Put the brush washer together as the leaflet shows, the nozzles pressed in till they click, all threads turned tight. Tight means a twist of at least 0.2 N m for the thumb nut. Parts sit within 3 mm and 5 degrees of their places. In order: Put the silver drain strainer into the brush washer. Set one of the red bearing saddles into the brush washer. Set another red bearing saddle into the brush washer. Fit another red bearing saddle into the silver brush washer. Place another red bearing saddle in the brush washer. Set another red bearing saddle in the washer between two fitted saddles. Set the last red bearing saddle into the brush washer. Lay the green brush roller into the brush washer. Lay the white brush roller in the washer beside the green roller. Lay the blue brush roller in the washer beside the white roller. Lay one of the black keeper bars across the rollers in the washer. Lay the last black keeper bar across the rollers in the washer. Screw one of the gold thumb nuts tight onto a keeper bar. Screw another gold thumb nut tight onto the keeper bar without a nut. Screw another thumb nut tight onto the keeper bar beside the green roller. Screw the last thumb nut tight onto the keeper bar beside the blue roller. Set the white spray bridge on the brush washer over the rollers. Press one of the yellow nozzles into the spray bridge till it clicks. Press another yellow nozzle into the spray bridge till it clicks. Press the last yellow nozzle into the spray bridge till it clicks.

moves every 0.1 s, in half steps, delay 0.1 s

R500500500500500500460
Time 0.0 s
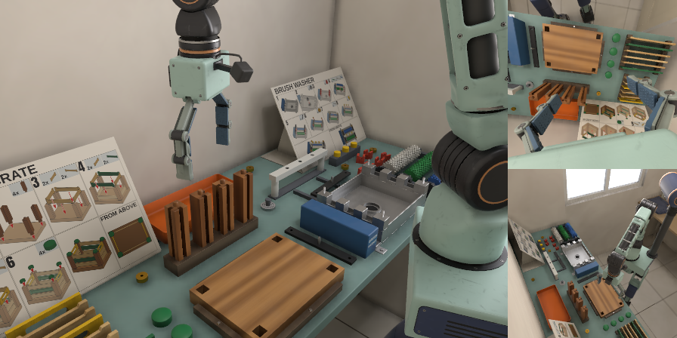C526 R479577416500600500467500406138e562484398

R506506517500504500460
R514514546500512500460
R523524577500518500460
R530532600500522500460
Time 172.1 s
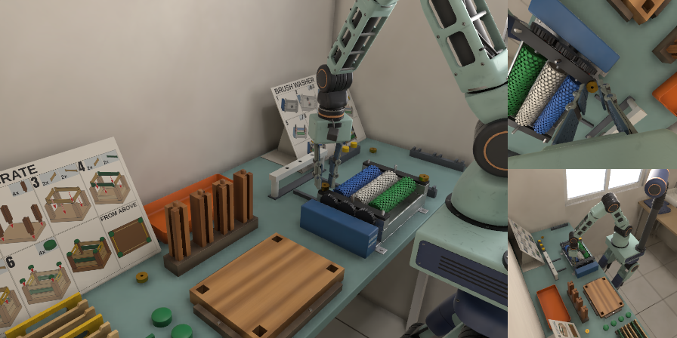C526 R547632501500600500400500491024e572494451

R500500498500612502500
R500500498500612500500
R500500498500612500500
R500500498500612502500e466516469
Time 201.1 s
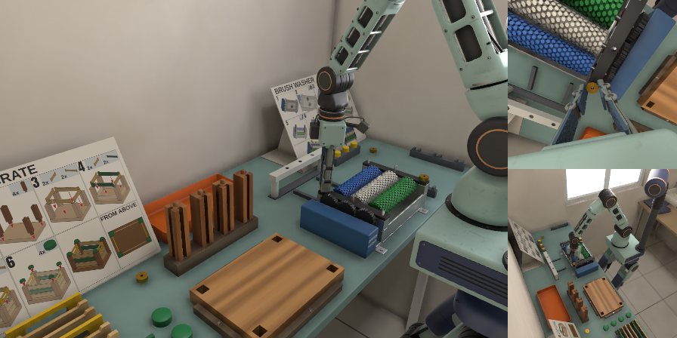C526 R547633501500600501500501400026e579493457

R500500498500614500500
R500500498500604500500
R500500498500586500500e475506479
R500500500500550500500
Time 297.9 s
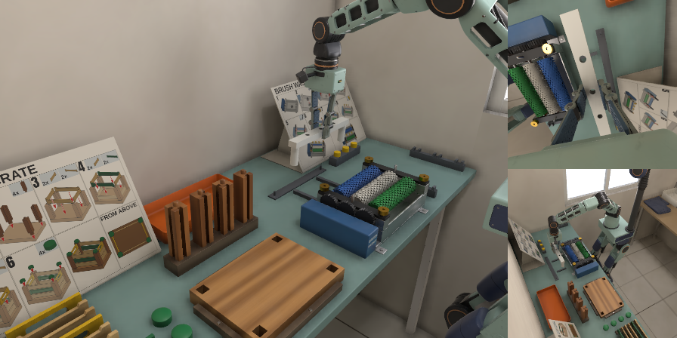C526 R550609536499600501426499567027e596510471

R588486427499500496500
R590486427
R589490429
R585498430500500498500
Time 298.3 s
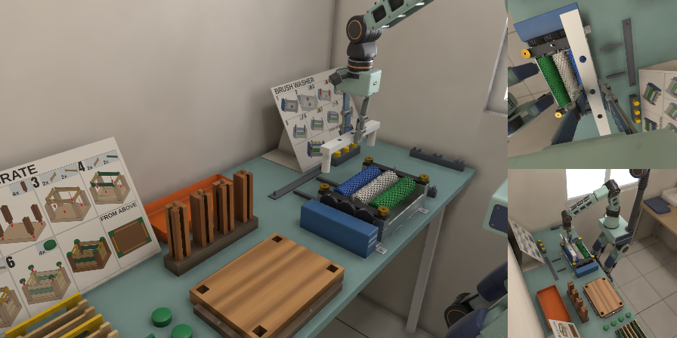C526 R567607522500600501426499567027e613495459

R578508435e574464475
R550526460e531486485
R523540483e491504496
R505534497e480508500
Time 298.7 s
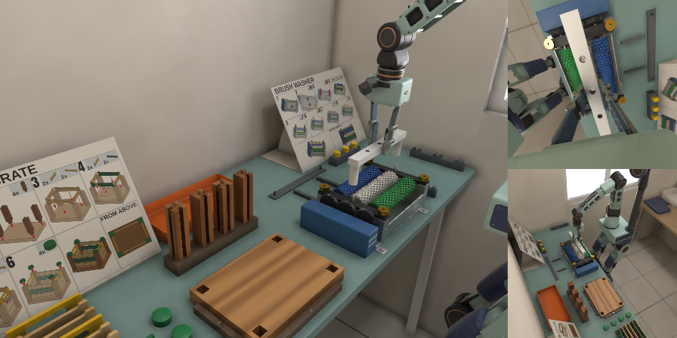C526 R583609509500600501426499567027e628487454

R500516500
hold
R500502500
hold
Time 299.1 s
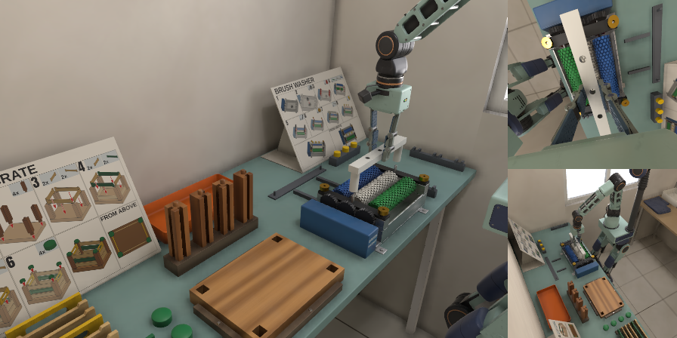C526 R583614509501600501426500567027e625488455

hold
hold
R502506498
R501512496
R501514496
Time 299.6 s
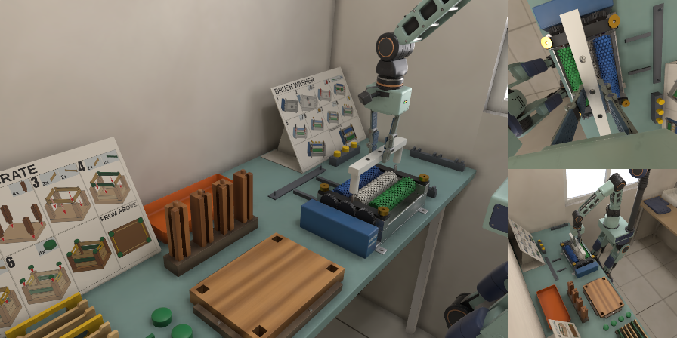C526 R584615508501600501426500567027e624489455

R500512498
R500516500
R500520500
R500524500
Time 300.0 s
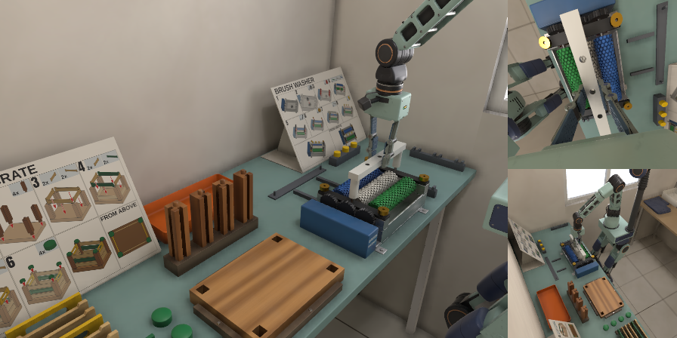C526 R584618508501600501426500567027e622490455

R500522500
R502514500
R502504500
hold
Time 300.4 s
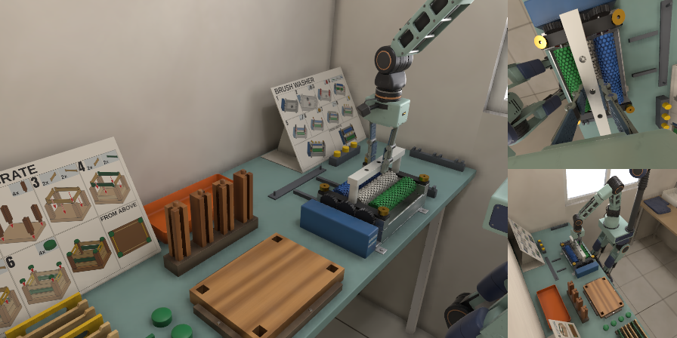C526 R583622508501600501426500567027e619491456

hold
R502504500500498500513
hold
R500504500500500500500
hold
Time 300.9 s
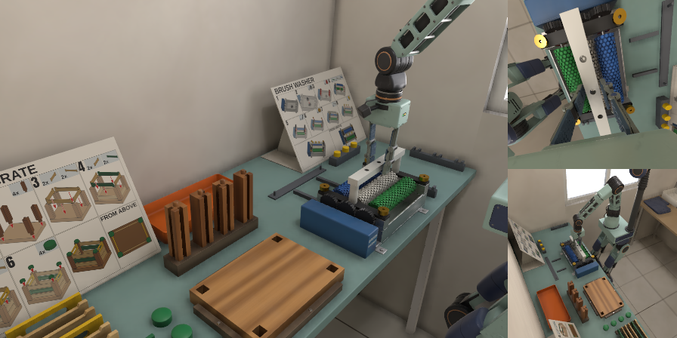C526 R584623508501600501426500567040e619491456

R500498500
hold
hold
hold
R498486500
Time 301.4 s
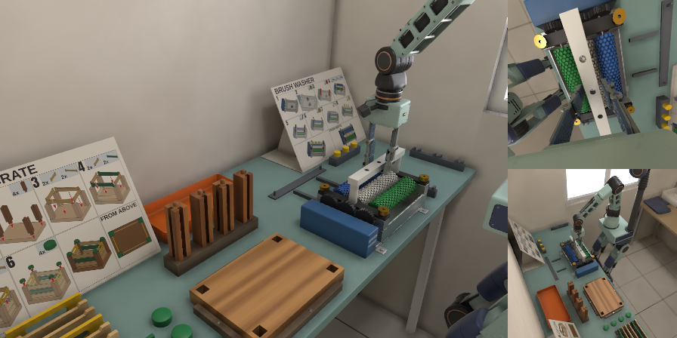C526 R584623508501600501426500567040e619491456

R498472500
R500468500
R500466500
R499450504
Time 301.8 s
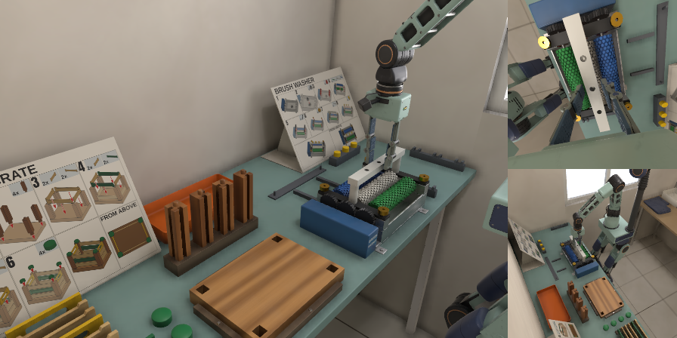C526 R584618508500600501426500567040e623489455

R497436515
R493452553500494500500
R486482593500490500500
R481514615498490498500
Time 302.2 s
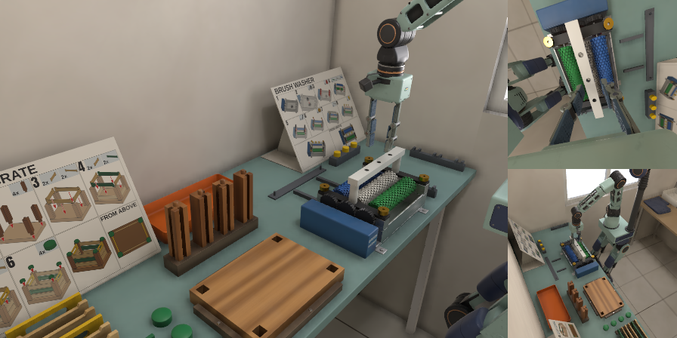C526 R583606513500600501424499566040e628487456

R480534619498488500500
R481542619500488500500
R483542617500490500500
R481542617500490502500
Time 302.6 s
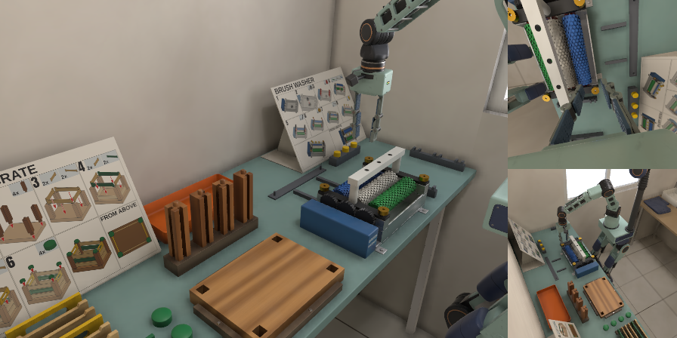C526 R579612539501600499419501559040e610498471

R480542619503488503500e456568588
R480542619502488502500e464574588
R481544617502488502500e475580592
R482554611500490502500
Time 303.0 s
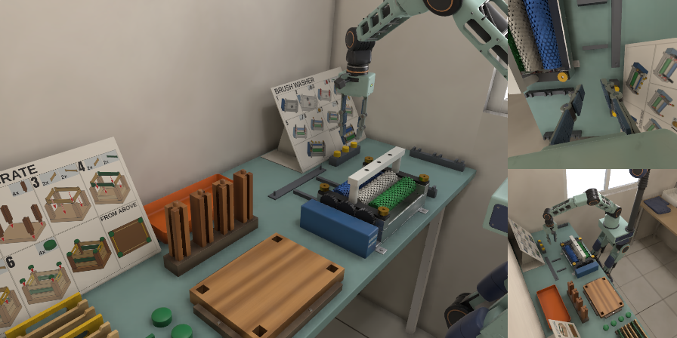C526 R575621565501600499415501552040e600513491

R483562596500490502500
R489566560
R494560526
R495536507505500503500
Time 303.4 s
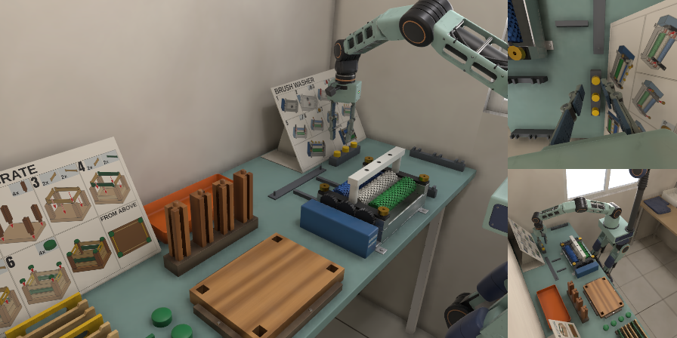C526 R572634584501600498411502546040e598532509

R498516500
hold
hold
hold
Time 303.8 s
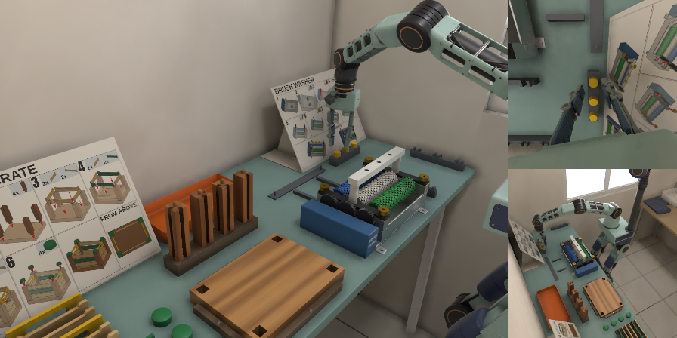C526 R571639585500600499411500546040e598534510

hold
R498518500
R496534501
R497538503
